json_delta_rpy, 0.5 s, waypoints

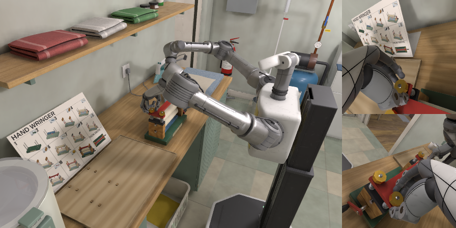R 617 -150 1057, 2 0 -100, -32 95 -1, 31, tips 15 27 135, 26 75 135, 7 74 136, -11 43 71. L 636 101 1056, 0 -1 -100, -78 -62 1, 31, tips 15 -27 134, 26 -74 136, 7 -74 135, -11 -43 71. Base. Camera 164 1111 1747, 28 -79 -54, -93 -35 3

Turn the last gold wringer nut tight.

{"right": {"position": {"x": -0.5, "y": 2.5, "z": 0.7}, "rotation": {"roll": 0.2, "pitch": 1.4, "yaw": 24.5}, "thumb": {"thumb_x": 0.7, "thumb_y": 0.6, "thumb_z": -1.0}, "index": {"index_x": 0.0, "index_y": -0.9, "index_z": 0.0}, "middle": {"middle_x": 0.0, "middle_y": 0.1, "middle_z": 0.1}, "ring": {"ring_x": 0.0, "ring_y": 0.7, "ring_z": -0.3}}, "left": {"position": {"x": -0.5, "y": -0.5, "z": 0.6}, "rotation": {"roll": 0.8, "pitch": -0.3, "yaw": 24.5}, "thumb": {"thumb_x": -0.2, "thumb_y": -0.6, "thumb_z": 0.0}, "middle": {"middle_x": 0.0, "middle_y": 0.1, "middle_z": 0.0}, "ring": {"ring_x": 0.0, "ring_y": 0.0, "ring_z": 0.1}}, "base": {"forward": 0.0, "left": -0.5, "turn_left": 0.0}}
